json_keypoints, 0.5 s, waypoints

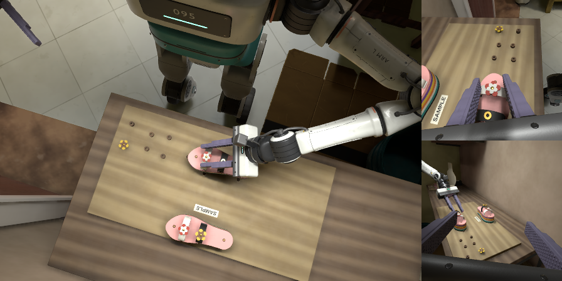R 327 -372 338, 52 84 -17, 84 -54 -10, 128. L 390 116 133, 20 -69 -70, -96 -28 -1, 42. Base. Camera 491 167 1072, -15 -5 -99, -29 96 -1
{"right": {"points": [264.7, -472.9, 358.6, 264.8, -332.6, 344.8, 388.8, -412.2, 330.6]}, "left": {"points": [365.4, 198.6, 216.3, 360.2, 107.3, 132.7, 419.4, 124.4, 133.1]}, "base": [0.0, 0.0, 0.000]}

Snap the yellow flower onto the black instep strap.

{"right": {"points": [264.8, -473.0, 358.2, 264.9, -332.7, 344.4, 388.9, -412.3, 330.1]}, "left": {"points": [388.2, 126.2, 223.2, 366.0, 36.9, 139.5, 431.2, 44.4, 139.9]}}
